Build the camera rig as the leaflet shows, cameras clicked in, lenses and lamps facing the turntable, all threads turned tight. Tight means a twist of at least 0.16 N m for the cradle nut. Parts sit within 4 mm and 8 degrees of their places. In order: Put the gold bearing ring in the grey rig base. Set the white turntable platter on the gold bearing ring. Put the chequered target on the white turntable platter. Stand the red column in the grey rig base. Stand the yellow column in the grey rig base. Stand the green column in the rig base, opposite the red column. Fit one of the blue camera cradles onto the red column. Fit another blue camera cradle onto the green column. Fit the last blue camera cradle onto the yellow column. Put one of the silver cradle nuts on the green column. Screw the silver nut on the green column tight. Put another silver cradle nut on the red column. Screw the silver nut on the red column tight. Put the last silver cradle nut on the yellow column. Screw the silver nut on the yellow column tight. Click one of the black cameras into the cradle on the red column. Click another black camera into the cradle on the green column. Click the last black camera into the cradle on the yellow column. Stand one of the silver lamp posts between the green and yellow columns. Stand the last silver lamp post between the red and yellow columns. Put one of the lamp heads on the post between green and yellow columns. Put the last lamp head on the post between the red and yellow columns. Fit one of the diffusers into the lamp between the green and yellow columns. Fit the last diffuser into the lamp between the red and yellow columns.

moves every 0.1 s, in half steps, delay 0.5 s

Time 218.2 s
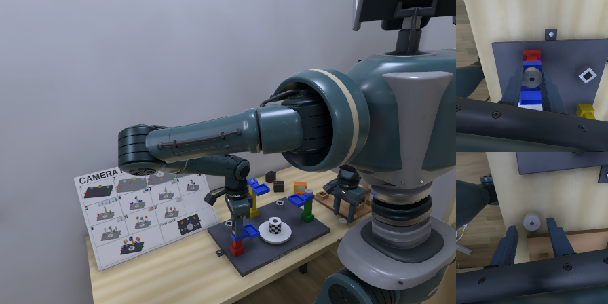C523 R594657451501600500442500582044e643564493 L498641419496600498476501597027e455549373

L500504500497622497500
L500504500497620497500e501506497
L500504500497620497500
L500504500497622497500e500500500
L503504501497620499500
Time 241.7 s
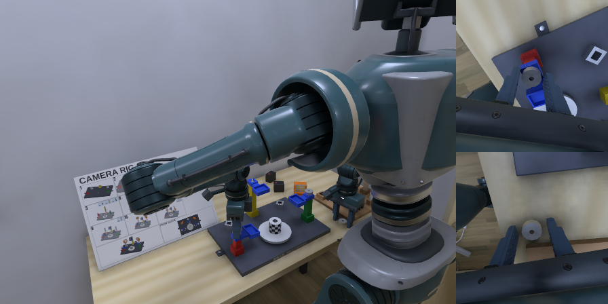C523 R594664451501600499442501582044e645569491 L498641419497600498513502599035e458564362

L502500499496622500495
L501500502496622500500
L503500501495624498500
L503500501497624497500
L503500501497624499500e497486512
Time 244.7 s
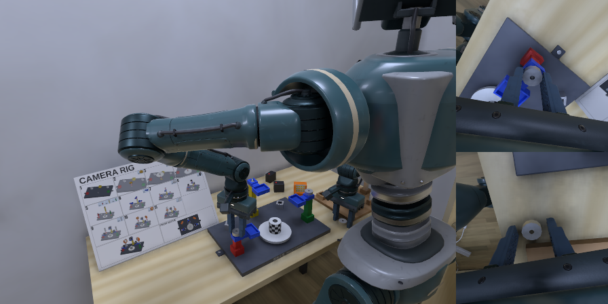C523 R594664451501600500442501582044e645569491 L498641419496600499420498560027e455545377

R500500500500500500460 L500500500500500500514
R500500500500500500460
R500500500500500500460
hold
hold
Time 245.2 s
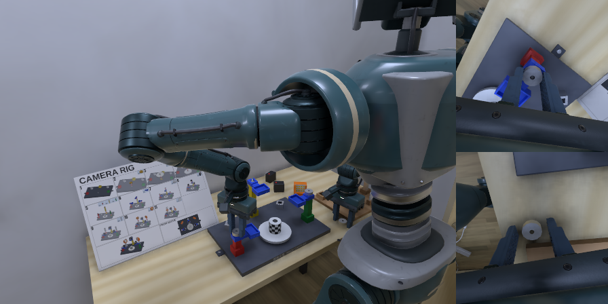C523 R594664451501600499442501582044e645569491 L498641419496600499421498561027e455544377

hold
R500496500 L500498500
R500490500 L500492500
R500478500 L500484500
R500462500 L500478500
R500438500 L496474502500494500500
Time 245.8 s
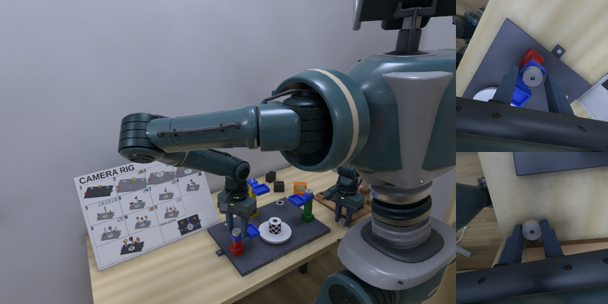C523 R594664451501600500442501582026e645569491 L498641419496600499421498561041e455544377

R498412501 L490470507500482500500
R490392502502490499500e498438521 L481472511499458498500
R474382505502472499500 L476480515501432497500
R451388508501456497500 L471490519502412499500e499498487
R427402513501446497500 L471496517500404500500e499498494
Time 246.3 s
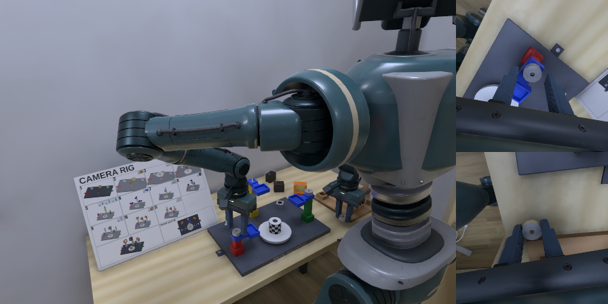C523 R594657451501600500442501582026e646567492 L498638419496600499420498560041e455543376

R405422518501440497500 L471498519500402500500
R389444521500436500500 L474502516502402499500
R380462520500434500500 L476502515502402499500
R374474523503432501500 L476502515500400500500
R373478525503432501500 L475502518500400500500
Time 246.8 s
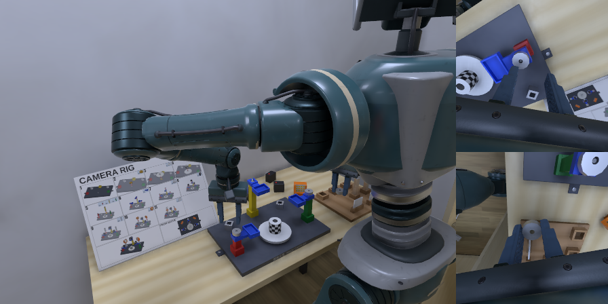C523 R587629452501600500426500567026e643551497 L493633423498600498401499510041e454541372

R373480525501432502500 L477504517500400500500e499502498
R373482524501434502500 L477504517501400502500
R374486523503440501500 L476504515501400502500
R381492522503448501500 L476504515501400502500
R395502520501458502500 L474506516500400500500e500506500
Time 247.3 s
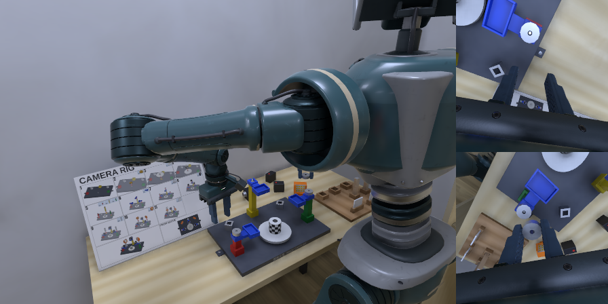C523 R557617458501600501401501514026e618540497 L486633427501600498430499429041e454543369

R422514517501472502500 L475506518500400500500e500502504
R453522512501486502500 L475508518500400500500e501504506
R481520506 L477510517501400502500e501508508
L474512516501400502500e502510510
L474516516500406500500e501510508
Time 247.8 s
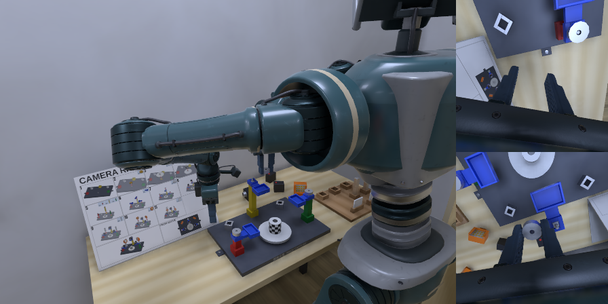C523 R524613463500600502408500462026e594539489 L479634431501600500513500401041e454545369

R500500500 L478520514500414500500e502510514
L483522512500432500500e502512510
L490520507500458500500
L495516502500480500500
hold
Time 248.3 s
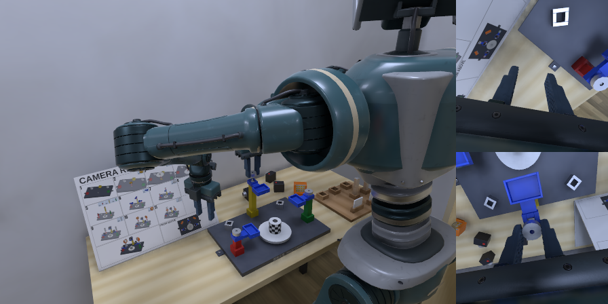C523 R516616465499600501412499453026e586543484 L473636436500600501586501449041e455546371

L500500500500498500500
hold
hold
R501506502
R501514502
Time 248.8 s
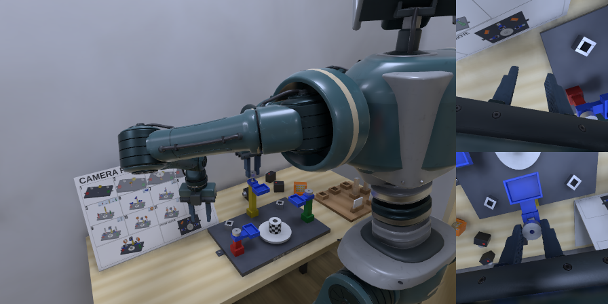C523 R515616465499600502411500454026e586543483 L469641438500600501600500490041e455549374

R501516502
R500514500
R500514500
R500514500
hold
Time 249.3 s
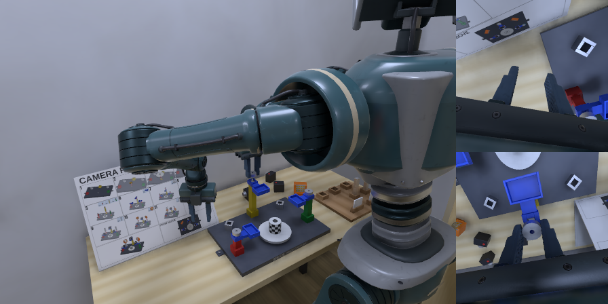C523 R516617465499600502411500454026e586543483 L469641438500600501600500491041e455549374

R500504500
L500502500
hold
R500504500501506502500
R500504500501546502500
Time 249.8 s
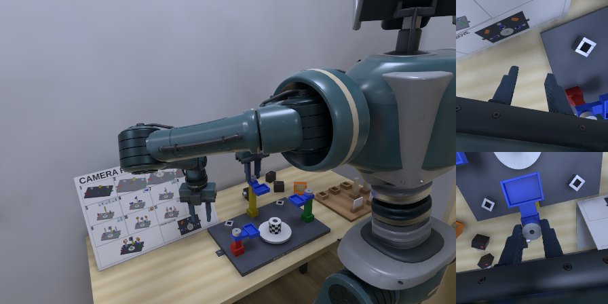C523 R516621465499600502411500454026e586545483 L469641438500600501600500491041e455549374

R501504502499590503500
R501504502497614503500
R501504502498620505500
R500504500500618504500
R500504500499618503500
R500504500497618503500
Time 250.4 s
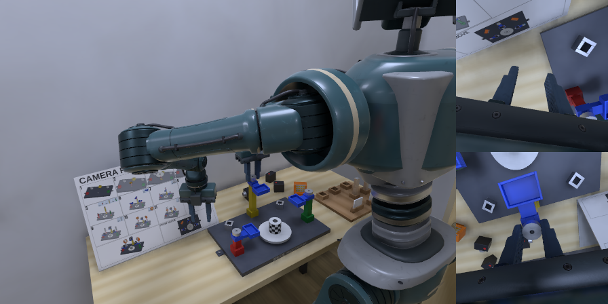C523 R515621465499600502404499473026e586545483 L469641438500600501600500491041e455549374

R501504502498620505500
R503504501498620505500
R500504500497620503500e500500500
R500504500499618503500
R500504500499620503500
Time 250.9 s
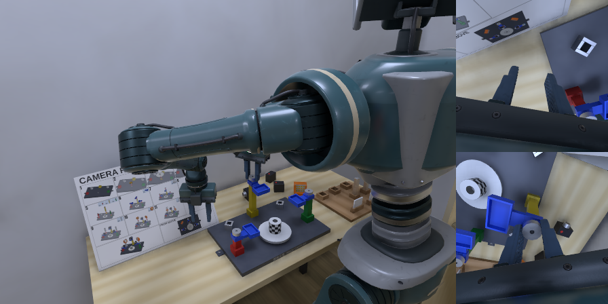C523 R515621465499600502422498562026e586546483 L469641438500600501600500491041e455549374

R502504499497620503500
R502504499497618503500
R502504499497618503500
R500504500497618503500
R500504500497620503500
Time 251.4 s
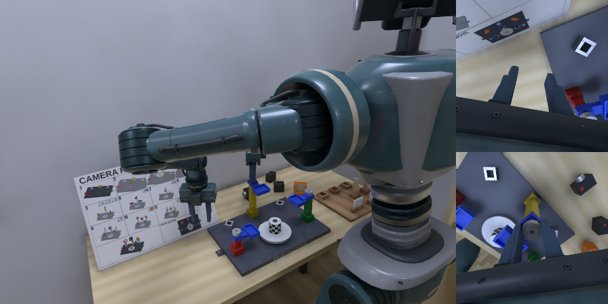C523 R515621465498600502527498596026e586547483 L469641438500600501600500491041e455549374

R500504500497618503500
R500504500497618503500
R500504500497620503500e500500500
R500504500497620503500
R499504498497612503500
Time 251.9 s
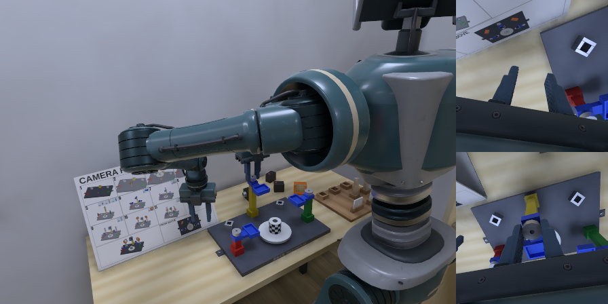C523 R515621466498600502594501534026e587548483 L469641438500600501600500491041e455549374

R500504500499572503500
hold
R502504499500506500500
hold
hold
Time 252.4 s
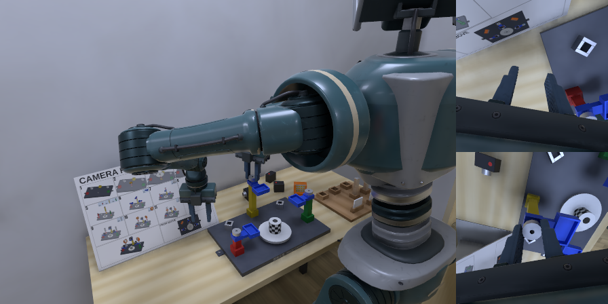C523 R515621466498600502575503434026e587549483 L469641438500600501600500491041e455550373

R500504500501450497510
R500502500501402497509
R500502500503380497500
R500498500503378497500
R502498499502376495500
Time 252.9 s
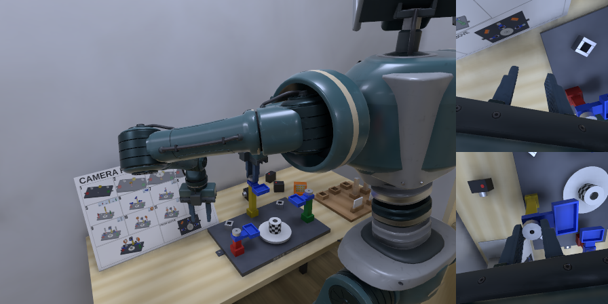C523 R515621465498600502551503414026e587549483 L469641438500600501600500491041e455549373

R500498500502376495500
R500498500503378497500
R500496500503378497500
R500498500503378497500
R500500500503378497500
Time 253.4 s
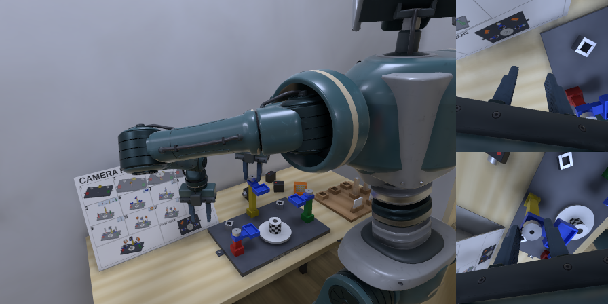C523 R516621465498600502599502485035e587548483 L469641438500600501600500491041e455550373

R500500500502378495500
R500500500502376495500
R500500500501376497500
R500500500501378497500
R501500502503378497500
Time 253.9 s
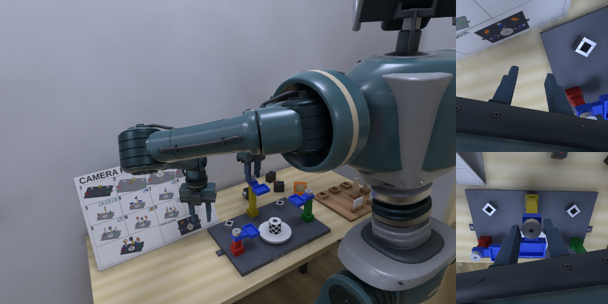C523 R516621465498600502558499582035e587547483 L469641438500600501600500491041e455549373

R500500500503378497500
R500500500502378495500
R500500500502378495500
R500500500503378497500
R500500500503376497500
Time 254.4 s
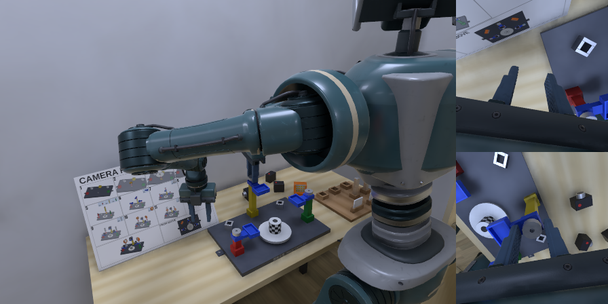C523 R516620465498600502462497593035e587546483 L469641438500600501600500491041e455549373

R500500500503376497500
R500500500502378495500
R500500500502378495500
R500500500503378497500
R500500500501378497500
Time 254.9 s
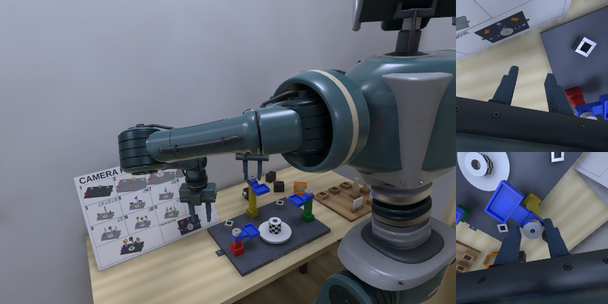C523 R516621465498600502400498508035e586545483 L469641438500600501600500491041e455549373

R501500502500386496500
R500500500501426497500
hold
hold
R501500502500500500500
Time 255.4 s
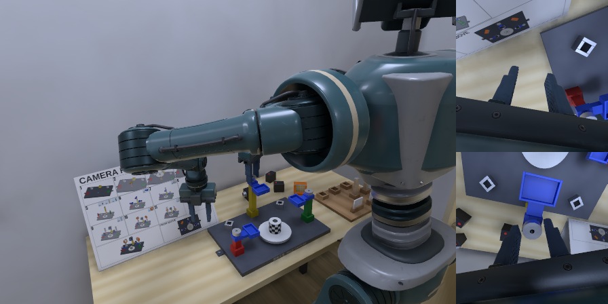C523 R516620465498600502458501409035e586545483 L469641438500600501600500491041e455550373

hold
hold
R500500500500550500487
R500500500499598503500
R499500498497622503500
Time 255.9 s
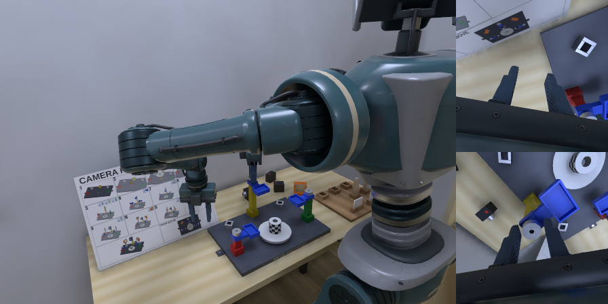C523 R516620465498600502501502400035e586545483 L469641438500600501600500491041e455550373

R500500500498622505500
R500500500498622505500
R500500500498624505493
R500502500497624503500
R498502501497622503504e499500498
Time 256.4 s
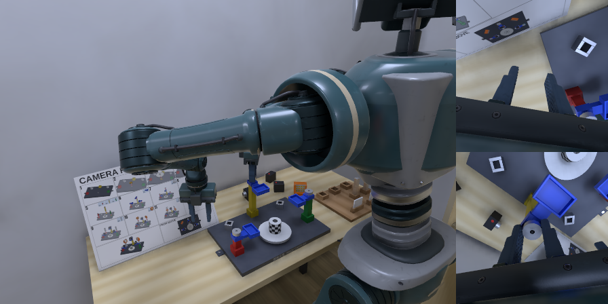C523 R516620466499600502468502405027e586545483 L469641438500600501600500491041e455549373

R500502500497624503500
R500502500498624505500
R500502500500622504500
R500502500499622503500
R500502500497622503500
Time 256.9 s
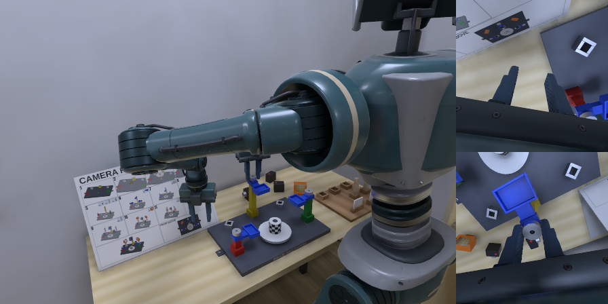C523 R516620465498600502401499486027e586546483 L469641438500600501600500491041e455549373

R500502500498622505500
R500502500500624504500e500500500
R500502500499624503500
R500502500497622503500
R502502499497622503500
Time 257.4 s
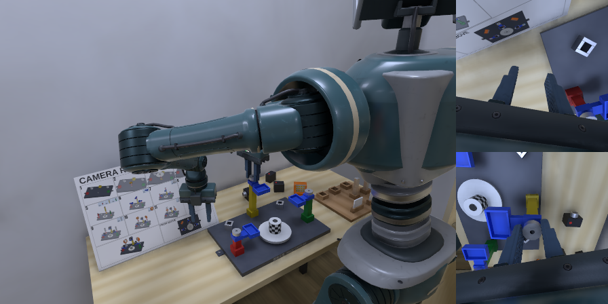C523 R516621465499600502444498583027e586546483 L469641438500600501600500491041e455549374

R502502499497624503500
R501502497499622503500e497496499
R499502498499622503500
R499502498497622503500
R499502498497622503500
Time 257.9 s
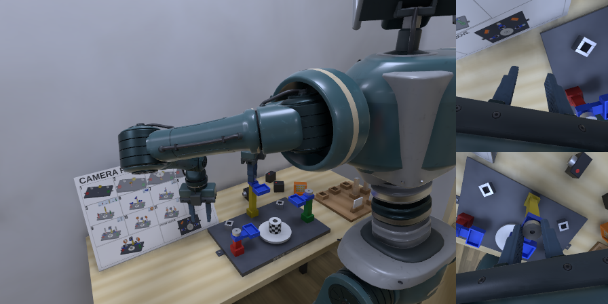C523 R515621466498600502548499587027e587547483 L469641438500600501600500491041e455549374

R499502498497624503500
R499502498497622503500
R500500500497614503500
R500500500499574503500
hold
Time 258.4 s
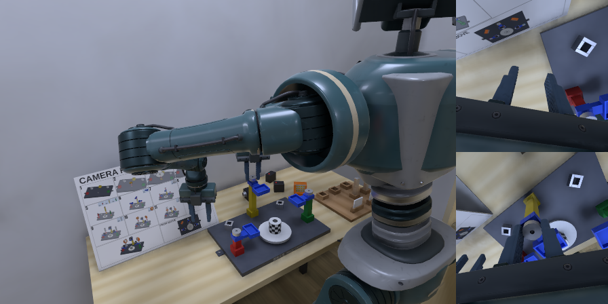C523 R516621466498600502599502485027e587548483 L469641438500600501600500491041e455549373

hold
R500500500500500500500
R500500500500492500510
R500500500500452500508
R500500500501408497500
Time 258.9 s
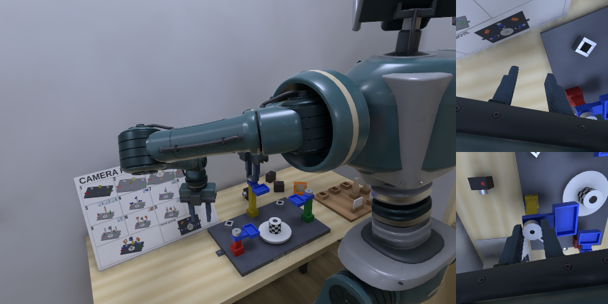C523 R516621466499600502553502415027e587549483 L469641438500600501600500491041e455550373

R500500500503382497500
R500500500503378497500
R500500500503376497500
R500500500503376497500
R500500500503378497500
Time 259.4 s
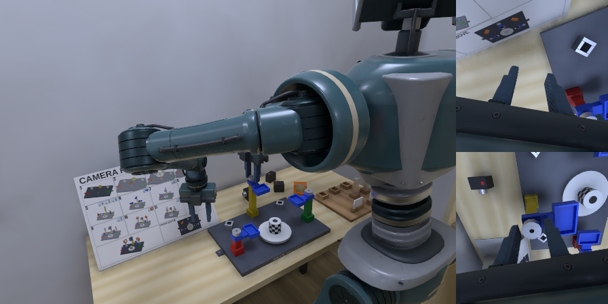C523 R516621465498600502569502428035e587549483 L469641438500600501600500491041e455549373

R500500500503378497500
R500500500502378495500
R500500500502378495500
R500500500503378497500
R500500500501376497500
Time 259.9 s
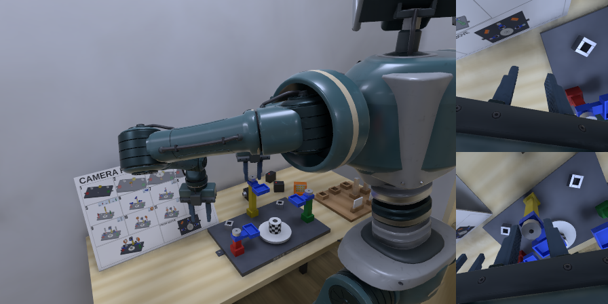C523 R516621465498600502598501519035e587548483 L469641438500600501600500491041e455549373

R500500500503376497500
R500500500503378497500
R500502500502378495500
R500502500502378495500
R500500500503376497500
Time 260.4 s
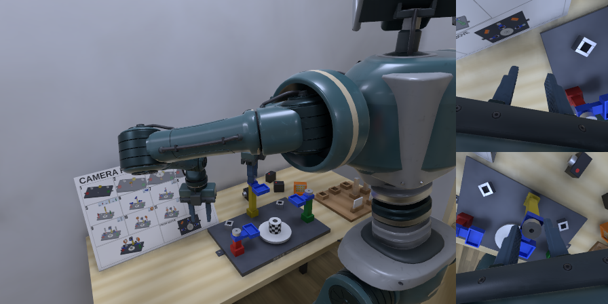C523 R516621465498600502517498599035e586546483 L469641438500600501600500491041e455549373

R500498500501376497500
R501500502500378496500
R500500500502378495500
R500500500503376497500
R500500500503376497500
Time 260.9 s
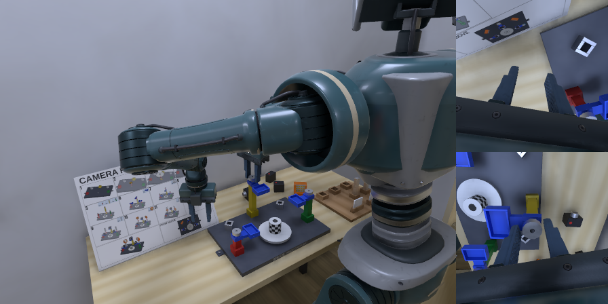C523 R516621465499600502427497568035e586546483 L469641438500600501600500491041e455549373

R501500502503378497500
R500500500503378497500
R500500500503376497500
R500500500502386495500
R500500500501426497500
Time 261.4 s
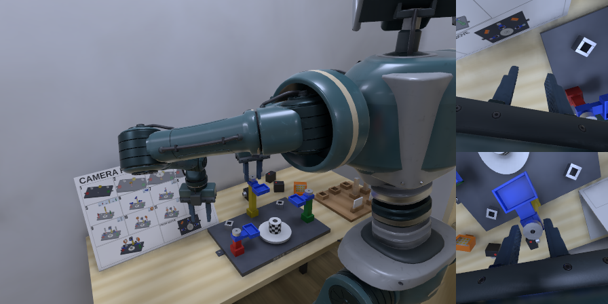C523 R516621465498600502407499464035e586545483 L469641438500600501600500491041e455549373

hold
R500500500500496500500
hold
R500500500500508500487
R500500500498548501500
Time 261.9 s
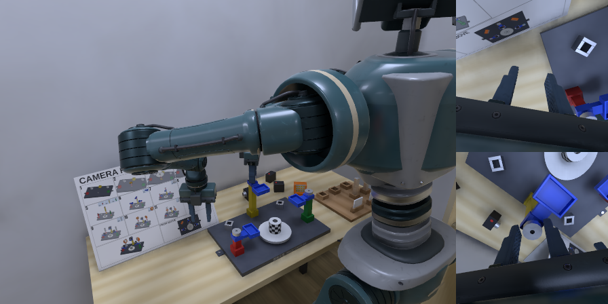C523 R516621465498600502495502400035e586545483 L469641438500600501600500491041e455549373

R500500500499594503500
R500500500497618503500
R500500500497622503500
R500500500497622503495
R500500500500624504500
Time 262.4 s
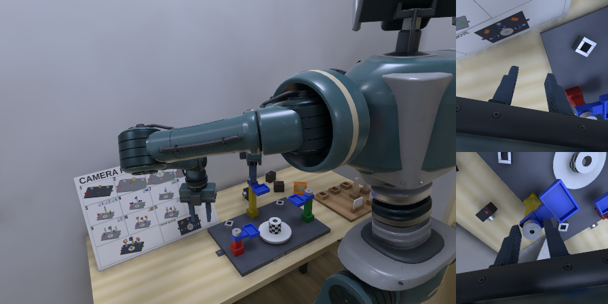C523 R516621465498600502499502400030e586545483 L469641438500600501600500491041e455549373

R500500500500624504500
R500500500497622503500e500496500
R500500500497624503500
R500500500497622503500
R500500500497622503500
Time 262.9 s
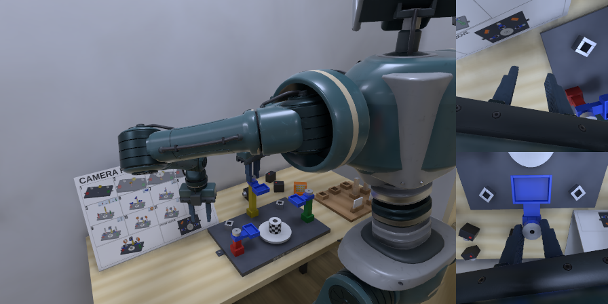C523 R516621465499600502417500445026e586546483 L469641438500600501600500491041e455549373

R500500500497624503500
R500500500499622503500
R500500500499622503500
R500500500500622504500
R502500499498622505500
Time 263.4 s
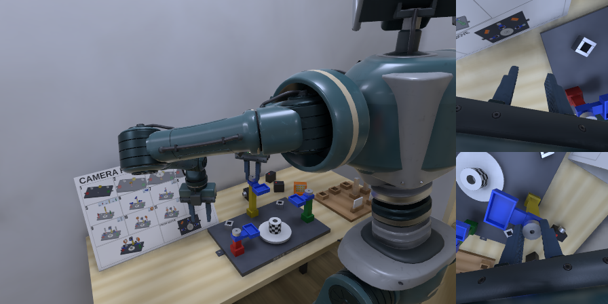C523 R515621465498600502413498550025e586546483 L469641438500600501600500491041e455549373

R502500499497622503500
R500500500497622503500
R500500500499622503500
R500500500497624503500
R500500500497622503500
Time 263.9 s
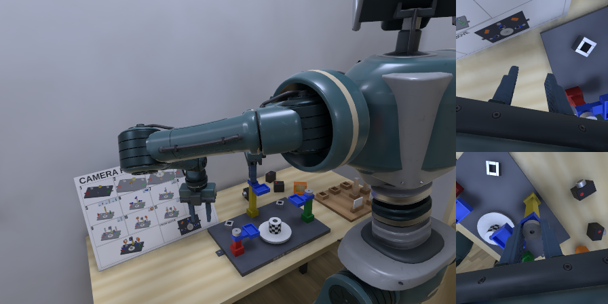C523 R515621465498600502506498600025e586547483 L469641438500600501600500491041e455549373

R499500498497622503500e499502498
R499500498497624503500
R499500498497622503500
R499500498497622503500
R500500500497614503500
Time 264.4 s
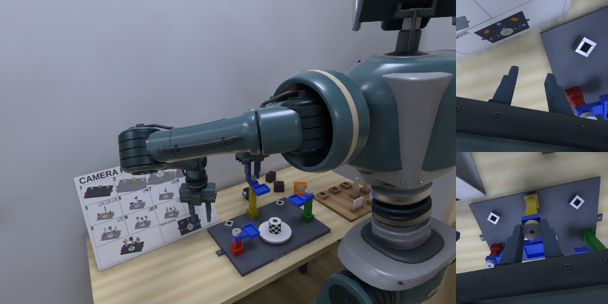C523 R516621466498600502592501539025e587548483 L469641438500600501600500491041e455549374

R500500500499574503500
hold
hold
hold
R500500500500452500510
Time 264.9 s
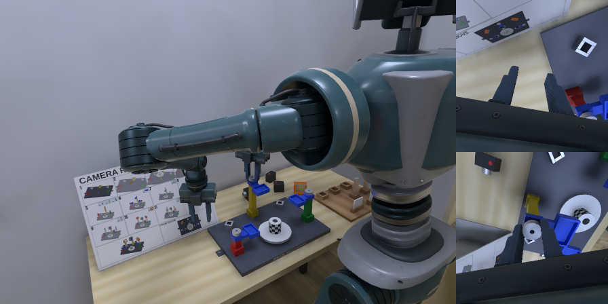C523 R516621466499600502576503435025e587550483 L469641438500600501600500491041e455549374

R500500500501402497500
R500500500503378497500
R500500500503378497500
R500500500503376497500
R500500500503378497500
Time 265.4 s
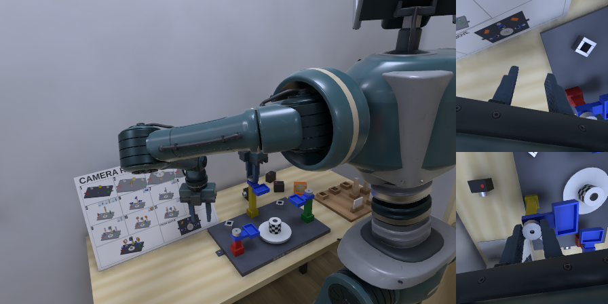C523 R516621465499600502551503414025e587550483 L469641438500600501600500491041e455549374

R500500500503378497500
R500500500503378497500
R500500500502378495500
R500500500502378495500
R500498500503378497500
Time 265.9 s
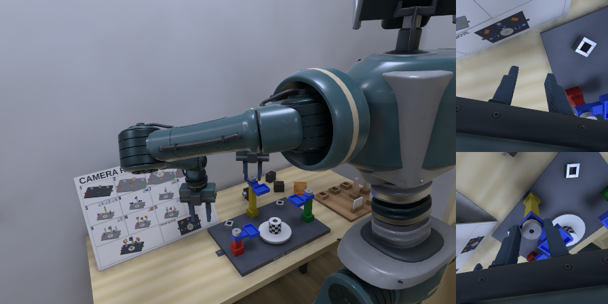C523 R516621465498600502600502497035e587549483 L469641438500600501600500491041e455549374

R500498500503376497500
R500500500503376497500
R500500500503378497500
R500500500503378497500
R501500502502378495500
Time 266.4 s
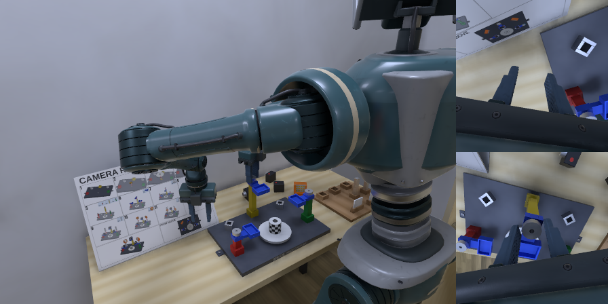C523 R515621465499600502548499588035e586547483 L469641438500600501600500491041e455549374

R500502500502378495500
R500500500500378496500
R500500500501376497500
R500500500503376497500
R502500499503376497500
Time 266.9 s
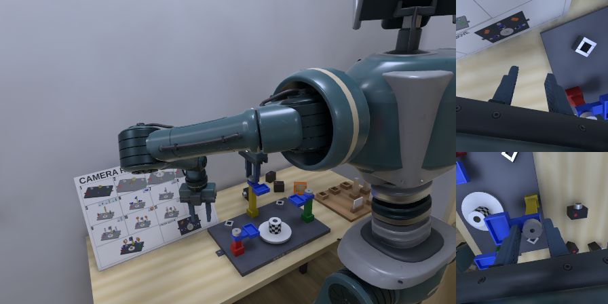C523 R516621465498600503434497575035e586546483 L469641438500600501600500491041e455549374

R500500500502378495500
R501500502502378495500
R500500500503376497500
R500500500503376497500
R500500500503386497500
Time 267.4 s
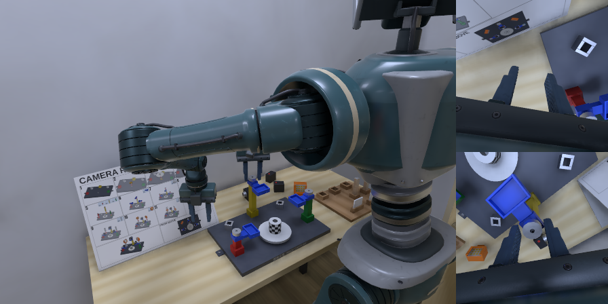C523 R516621466498600502401498485035e586545483 L469641438500600501600500491041e455549374

R500500500501428497500
R500500500499472498500
hold
R500500500500500500500
R500500500500508500487
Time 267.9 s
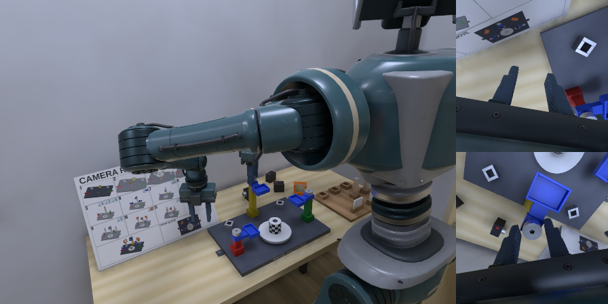C523 R516621465498600502469502405035e586545483 L469641438500600501600500491041e455549374

R500500500501550502500
R500500500499596503500
R500500500497618503493
R500500500498622505500
R500500500498624505500
